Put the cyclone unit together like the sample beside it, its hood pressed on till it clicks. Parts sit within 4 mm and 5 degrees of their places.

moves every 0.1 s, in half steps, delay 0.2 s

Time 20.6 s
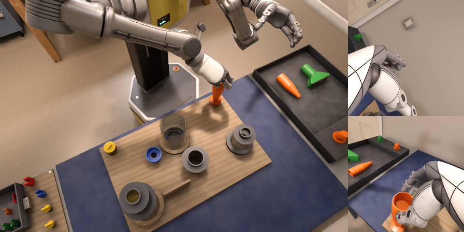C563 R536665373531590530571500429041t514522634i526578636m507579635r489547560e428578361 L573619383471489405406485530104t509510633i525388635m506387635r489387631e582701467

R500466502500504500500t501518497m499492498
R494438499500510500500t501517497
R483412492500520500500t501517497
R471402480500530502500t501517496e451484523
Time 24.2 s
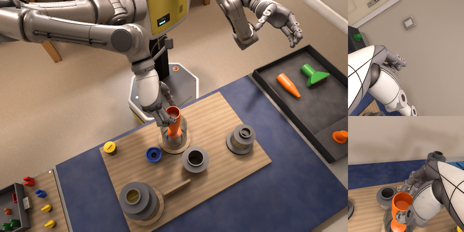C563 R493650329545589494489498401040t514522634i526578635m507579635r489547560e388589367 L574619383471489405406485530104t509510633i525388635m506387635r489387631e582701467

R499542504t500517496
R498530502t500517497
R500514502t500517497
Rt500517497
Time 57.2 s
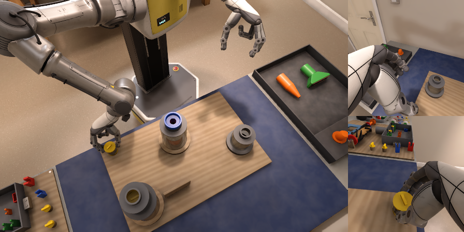C563 R432695319509590457403499478037t514523634i526576635m507576635r489544571e394593360 L545628374486587452404500528071t511493634i525405636m507405635r489457571e597588461

Rt500509499r500500497
Rt500509499r500500497
Rt500510498i499495499m500496499r500501497
R501494504t500511498r500501497
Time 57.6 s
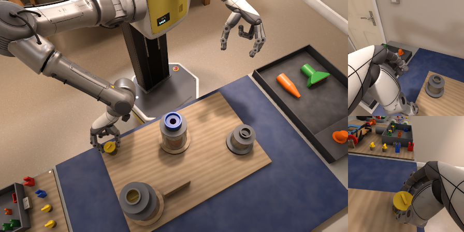C563 R432695319509590457403499478036t514523634i526576635m507575635r489544566e394593360 L545628374486587452404500528071t511493634i525405636m507405635r489457571e597588461

R501478504t500511498r500501497
R503458504500498500500t500510498
R513434504500494500500t500510498r500501498
R527416506500490500500t500512498m500495499
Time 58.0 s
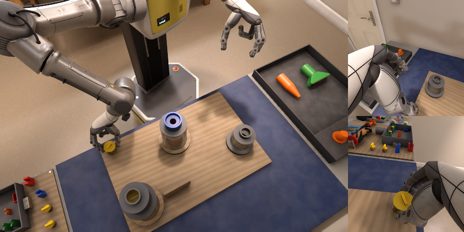C563 R433693319509590457403499478036t514523634i526576635m507575635r489545562e392593361 L545628374486587452404500528071t511493634i525405636m507405635r489457571e597588461

R544412510500490500500t500513498i499494499r500501499
R556414513500488502500t500515497i499493499m500494498e517472504
R564420514500486502500t500514497e535458503
R569428515500486500500t500514497e545448506
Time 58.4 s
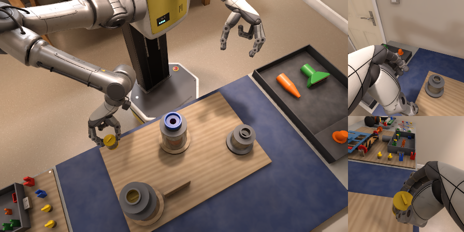C563 R438677320512590458404500472036t514523634i525576635m507575635r489546560e384594365 L544628374486587452404500528071t511493634i525405636m507405635r489457571e597588461

R573432516500486500500t500514497e555444507
R577434516502486500500t500514497e560446508
R581438515502486500500t500514497e562448510
R583442517500486500500t500514497e564452510
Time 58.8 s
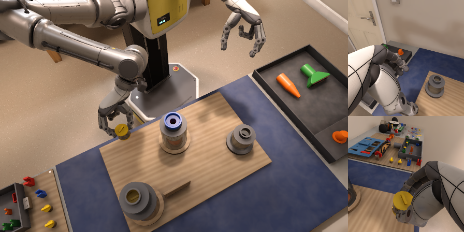C563 R453662323515590460407499462036t514524634i525576636m507575635r489546560e393584366 L545628374486587452404500528071t511493634i525405636m507405635r489457571e597588461

R585448519500486500500t500514497
R587452519502486500500t500514497
R589458518502486500500t500514497e564480497
R587468517500488498500t500514497e561498486
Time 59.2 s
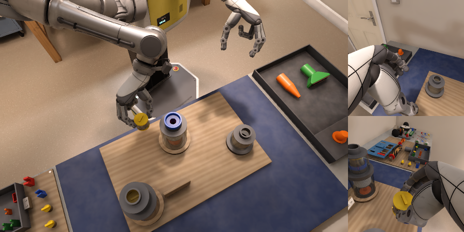C563 R471649326519591462412499453036t514524634i525576636m507575635r489546560e407573369 L545628374486587452404500528071t511493634i525405636m507405635r489457571e597588461

R571494515500490498500t500514497e554508481
R550512511500492498500t500514497e544514480
R525512507t499514497e524512485
Rt499514497
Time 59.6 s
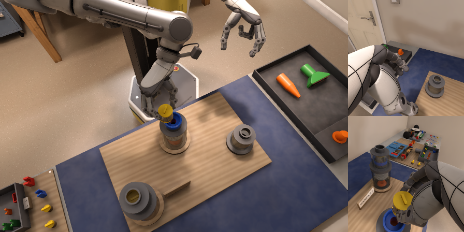C563 R490644329522591465416499446036t514524634i525576636m507575635r489546560e421570367 L545628374486587452404500528071t511493634i525405636m507405635r489457571e596588460

Rt499514497
Rt499514497
R501500504t499514497
R500514502502500502500t499514497
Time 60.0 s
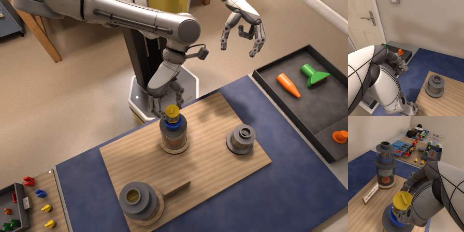C563 R493646330523591465417500444036t514524634i525576636m507575635r489546560e423572366 L545628374486587452404500528071t511493634i525405636m507405635r489457571e596588460

R498526502t499514497
R498528502t499514497
R499524504t499514497
R499518504t499514497
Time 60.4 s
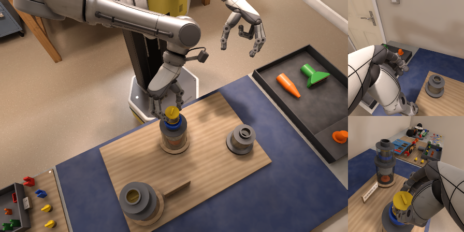C563 R493649330522591466417500444036t514524634i525576636m507575635r489546560e424572365 L545628374486587452404500528071t511493634i525405636m507405635r489457571e596588461

R499514504t499514497
Rt499514497
Rt499513497
Rt499513497
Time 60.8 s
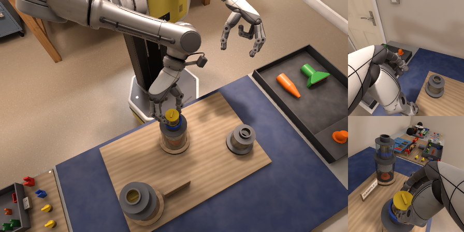C563 R493653330522591466417500444036t514524634i525576636m507575635r489546560e426573364 L545628374486587452404500528071t511493634i525405636m507405635r489457571e596588461

Rt499513497
R500504502t499517496i499492498m499492498
R500506502t500524494i499488497m499489497
R500510502t500525494
R500512502t500525493i499487496m500488496
R500514500t500525493i498487497
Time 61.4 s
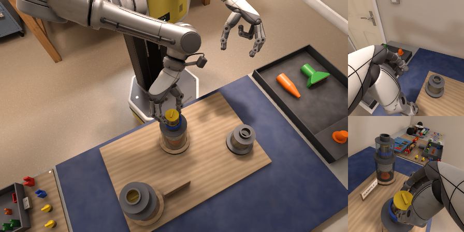C563 R493653330523591466417500444035t514524634i526575635m507575635r489546560e426573364 L545628374486587452404500528071t511493634i525405636m507405635r489457571e596588460

Rt500525493
Rt500525493
R498504500t500524494
R498500500t500524494
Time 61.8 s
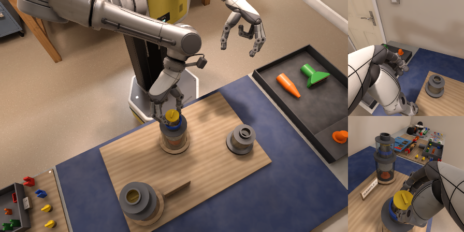C563 R493654330523591466417500444034t514525634i526575635m507575635r489546560e426573364 L545628374486587452404500528071t511493634i525405636m507405635r489457571e597588460

R498500500t500525493
R498500502t500525493
Rt500525493
Rt500525493
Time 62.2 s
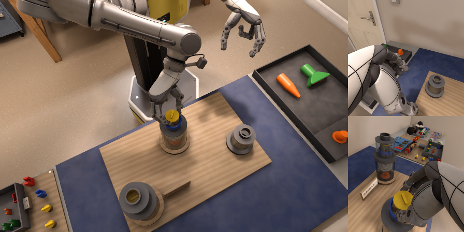C563 R493654330523591466417500444035t514525634i526575635m507575635r489546560e426573364 L545628374486587452404500528071t511493634i525405636m507405635r489457571e596588460

R498500502500500502500t499519496i499490498m500491498
Rt500506499i500497499m500497499
Rt500499500i500501500m500500499
Rm500501500
Rm500501500
Rt500500499i500501500m500501500
Rt500498500i500503500m500503500
Rt499494500i499508500m500507500r500499503
Rt499491501i499510500m500510501r500499506
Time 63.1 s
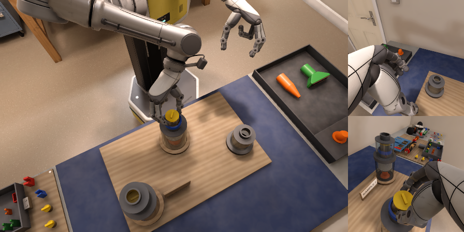C563 R493654330522592466417499444039t514522634i526577636m507577635r489546560e426573364 L545628374486587452404500528071t511493634i525405636m507405635r489457571e596588461

Rr500499506
Rt500497500r500499506
Rr500498505
R501492504
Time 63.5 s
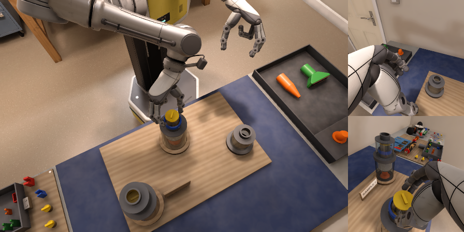C563 R492654330522592466417499444057t513514634i526587636m507587635r489545566e426573364 L545628374486587452404500528071t511493634i525405636m507405635r489457571e596588461

R499462506
R491430507r500500501e473492512
R465422507498506498500e449496511
R438430504498510498500e431504511 L500502500t500502500i500498500m500497500
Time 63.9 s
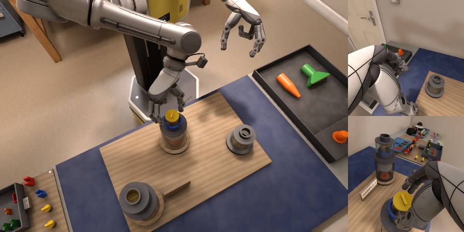C563 R492651330522592466417499444058t513514634i525588636m507587636r489543571e425572365 L545628374486587452404500528071t511493634i525405636m507405635r489457571e596588461

R417446499496512499500e418514509 L508520481t499506500i500494500m500494500
R407460496496514499500 L519540459t499509500i500491500m500491500
R402468495496514499500 L525554446498498502500t498510500i500490500m500490500e502540473
R400474495496514501500e413536514 L528560442t499509500i500491500m500491500
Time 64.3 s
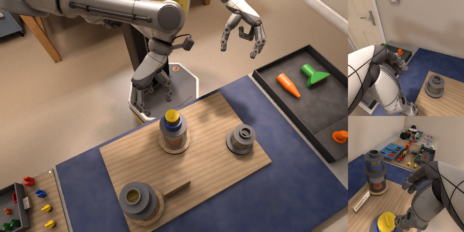C563 R481637331521591464414500449058t513514634i525588636m507587636r489543571e410573368 L546630373486587452404500528076t511495634i525403636m507402635r489457571e597589459

R398478496496516501500e418534519 L528562442
R403480497496516501500e423542516 L527558444496500501500
R425486498496512501500e443542508 L520546457
R447490499498510500500e464530505 L514532472
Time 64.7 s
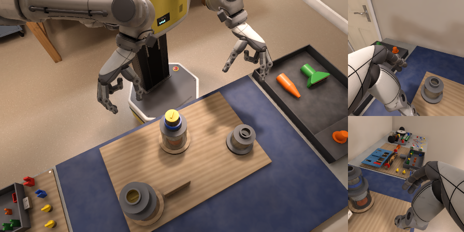C563 R459631329519589460409500458058t513514634i525588636m507587636r489543571e390582370 L551642359486587452404499528101t509507634i525390636m507391635r489457571e597598453

R460492501498508502500e475516507 L511524478
R462492501498506502500e476506515 L511522480498498500500
R462492501498506500500e477500521 L511522480
R460494499498508500500e473496528 L509522479
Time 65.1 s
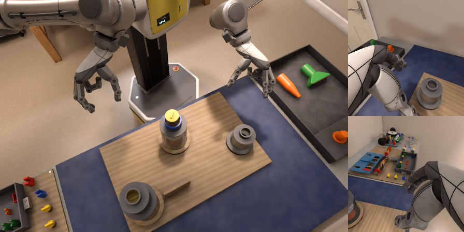C563 R446629328516589457407500464058t513514634i525588636m507587636r489543571e379590372 L555651351486586451404500528101t509508634i525390636m507391635r489457571e596604450

R458494500498508500500e474478546 L509524479498500498500
R454494500498506500500e477458568 L511524478
R452494502498506500500e482454573 L509524479498500500500
R450494503498508500500e488456572 L509526479
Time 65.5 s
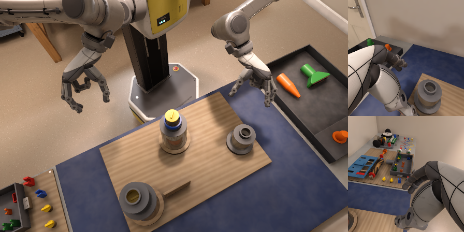C563 R438628327515588455405500468058t513514634i525588636m507587636r489543571e373589379 L557656346486586451404500527101t509508634i525390636m507391635r489457571e595608447

R431494497498510500500e483464581 L510532472498498500500
R413496496498510498500 L508536471
R417500497498510498500 L502522484498500500500
R435506499498508500500e479506539 L500504498
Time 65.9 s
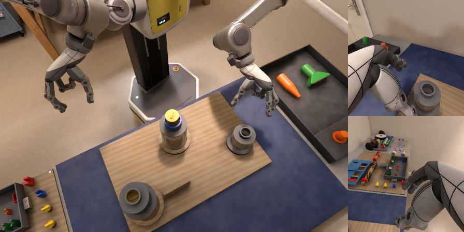C563 R426627326512588453403500474058t513514634i525588636m507587636r489543571e369579397 L559663340486585450404500526101t509508634i525390636m507391635r489457571e594613444

R466504501e487512512
R488500502498502500500e496506499
R500498502
hold
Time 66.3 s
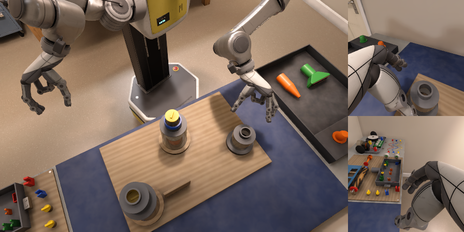C563 R412628325511587452402501479058t513514634i525588636m507587636r489543571e365579408 L559666338486585449404500527101t509508634i525390636m507390635r489457571e593616442

R501498504
hold
L500498502
L500498500
hold
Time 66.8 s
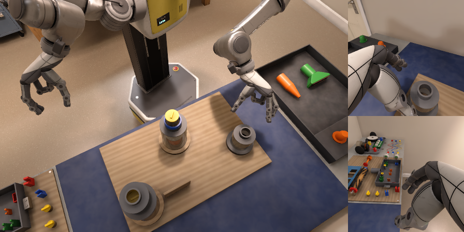C563 R412628325511587451402500479058t513514634i525588636m507587636r489543571e364579408 L559666337486585449404500527101t509508634i525390636m507390635r489457571e593616442

hold
hold
L494528487498500500500t500497500i500501500m500503500
L490560469t501496500i500504500m500505500
L489572461t501496500i500507500m500505500e471550466
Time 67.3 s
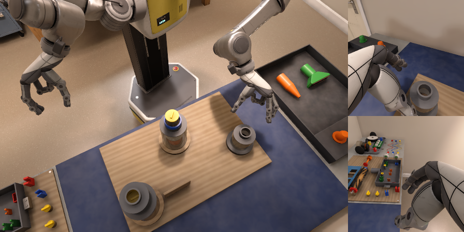C563 R412628325511587451402500479058t513514634i525588636m507587636r489543571e364579408 L559666337486585449404500527101t509508634i525390636m507390635r489457571e593616442

L489564463t501497500i500503500m500505500e467542466
L490548473t501496500i500503500m500504500e474534475
L494530485t500495501i500501500
L497514496498500500500t501477501i500511501m500511500r500499498
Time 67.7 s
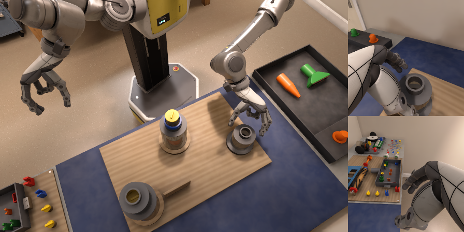C563 R412628325511587451402500479058t513514634i525588636m507587636r489543571e365579408 L557679329486585449404500527090t510502634i525396636m507396635r489457571e588625436

Lt500500499i500500499m500501500r500500501
L500498502t499498500i500501500m500503500r500500501
Lt499497500m500505500r500500501
Lt501469497i499516501m500519498r500500497
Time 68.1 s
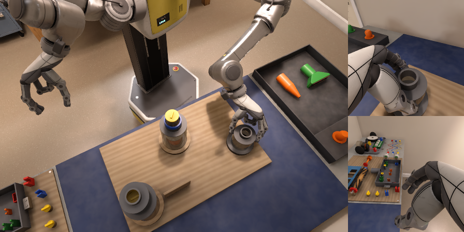C563 R412628325511587451402500479058t513514634i525588636m507587636r489543571e365579408 L556684327486585449404500527074t511492635i525401636m507402636r489456570e586628434

Lt504447487i498527499m499528494
Lt506441482i498529497m499532492r500500497
Lt506442481i498530496m499534491r500500497
Lt506442480r500500497
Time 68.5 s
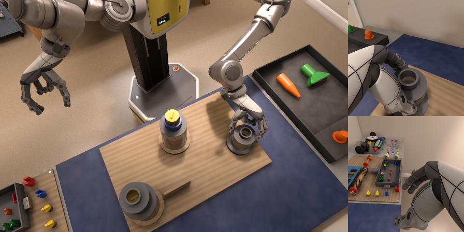C563 R412628325511587451402500479058t513514634i525588636m507587636r489543571e365579408 L556684327486585449404500526070t512490635i525404637m507404636r489456569e586628434

Lt506442480i498530496r500500497
Lt505442480r500499497
Lt505442480r500499497
L501494504t505442480r500499497
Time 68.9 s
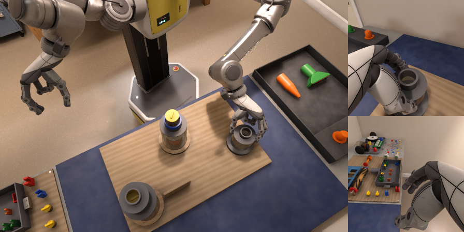C563 R412628325511587451402500479058t513514634i525588636m507587636r489543571e365579408 L556684327486585449404500527069t512490635i526404636m506404635r489456565e586628434

L501474504t505442481
L500450502500504500500t505442481r500499498
L494422503500508500500t505442481m500533491e503452508
L486400504500512500500t505442480r500498499e501438510
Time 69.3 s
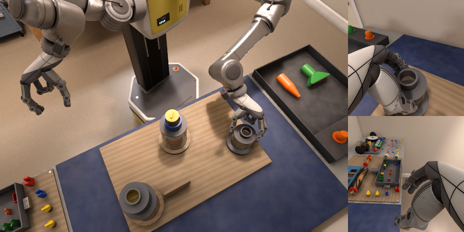C563 R412628325511587451402500479058t513514634i525588636m507587636r489543571e365579408 L556682327486585449404500527069t512490634i526405636m506405635r489455562e586627434

L472392504500516500500t505442480e495436507
L462394505500518500500t505442480e491440505
L448402505500518500500t505442481e484446500
L440408504500518500500t505442481e477450497
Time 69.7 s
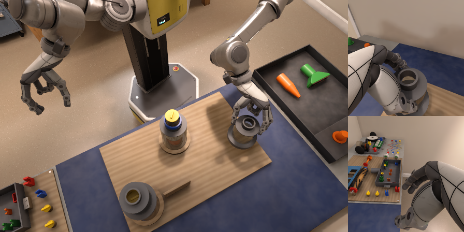C563 R412628325511587451402500479058t513514634i525588636m507587636r489543571e365579408 L553663327482585450406500535069t512490634i526405636m507405635r489453560e587615436

L430416505500518500500t505442481e471454492
L420422507500520500500t505442481e466456490
L414430506500520500500t505442481
L410440506500520500500t505442481
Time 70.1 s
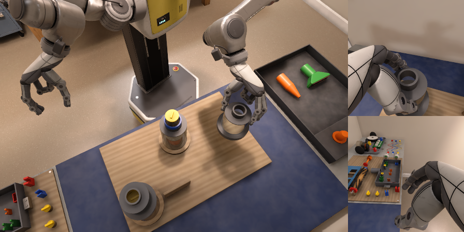C563 R412628325511587451402500479058t513514634i525588636m507587636r489543571e365579408 L540643327475585453412500547069t512490634i526405636m507405635r489453560e582604436

L404448507500518500500t505442481
L400456507500518500500t505442481
L398462508500518500500t506442481e445476479
L400472507500516500500t506442481e443478479
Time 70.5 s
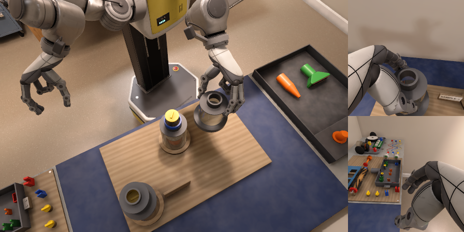C563 R412628325511587451402500479058t513514634i525588636m507587636r489543571e365579408 L520630328469585458419500559069t512490634i526405636m507405635r489453560e574596433

L412488508500514500500t506442481e449490479
L432502507500510502500t506442481
L464502505t506442481
L490498503498502500500t506442481
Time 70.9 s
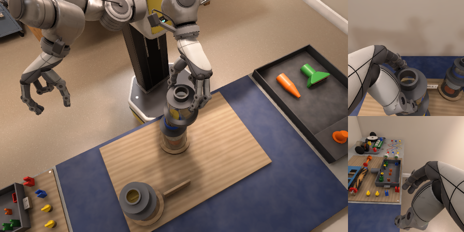C563 R411628325511587451402500479058t513514634i525588636m507587636r489543571e365579408 L499625330465586462427500568069t512490634i526405636m507405635r489453560e562592429

L501498504t506442481
Lt506442481
Lt506442481
Lt506442481
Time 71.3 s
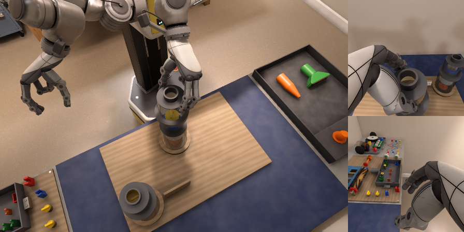C563 R412628325511587451402500479058t513514634i525588636m507587636r489543571e365579408 L494626330464585463429500570069t512490634i526405636m507405635r489453560e560592428

L501508504t506442481
L501528506502500500500t506442481
L499546506t506442481
L499556504502500498500t506442481i496529496
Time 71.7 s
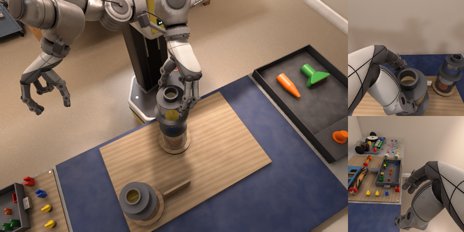C563 R412628325511587451402500479058t513514634i525588636m507587636r489543571e365579408 L494627330464585463429500570069t512490634i526405636m507405635r489453560e560593428

L501560504t506442481e500528488
L501558504502500500500t506442481e501528490
L501554504t506442481e501530490
L501542504t506442481e501526492
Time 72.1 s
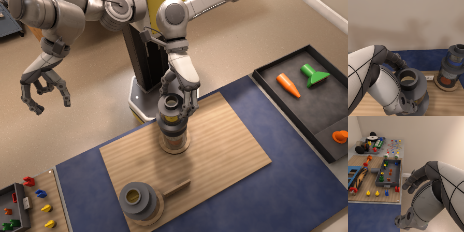C563 R412628325511587451402500479058t513514634i525588636m507587636r489543571e365579408 L494639330464586464429500570069t512490634i526405636m507405635r489453560e561598426

L501530504t506442481
L501522504t506442481
L501514504t506442481
Lt506442481
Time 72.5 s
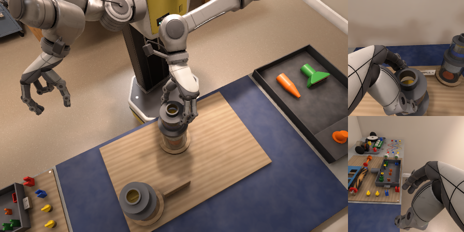C563 R412628325511587451402500479058t513514634i525588636m507587636r489543571e365579408 L494649330464586465429499570069t512490634i525405636m507405635r489453560e562604425

Lt506442481
Lt506442481
Lt506442481
Lt506442481
Lt506442481
Lt505442481
L501500504t505442481
Lt505442481
Lt505442481
Lt505442481
